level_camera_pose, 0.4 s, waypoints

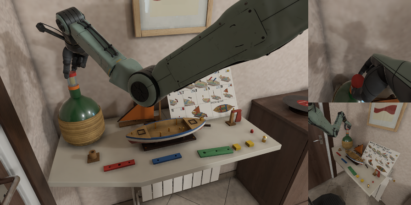R -371 229 763, -38 92 0, 2 0 100, 29, tips 20 22 148, 20 87 150, 8 54 76, -14 52 67. Camera 569, -2 46 89, 100 3 0
R407557441462592500502500600029t500500500i500500500m500500500r500500500

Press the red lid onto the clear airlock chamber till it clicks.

R412557441462593500502501600039t500493500i500508500m500499507r500497505
